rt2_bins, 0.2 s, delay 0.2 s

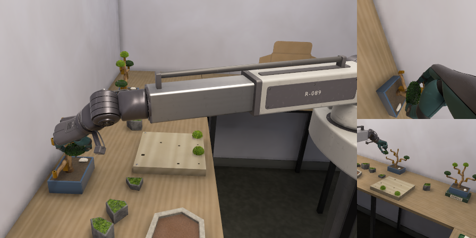R 870 -49 160, -2 -60 -80, 100 -2 -1, 26, tips 15 14 122, 15 78 123, 7 32 70, -8 28 65, -17 31 56. Base. Camera 687 753 622, -13 -90 -42, -99 13 3

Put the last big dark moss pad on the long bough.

0 141 132 117 125 129 137 225 128 128 128 128 128 128 128 128 128 128 128 128 128 128 128 128 128 128
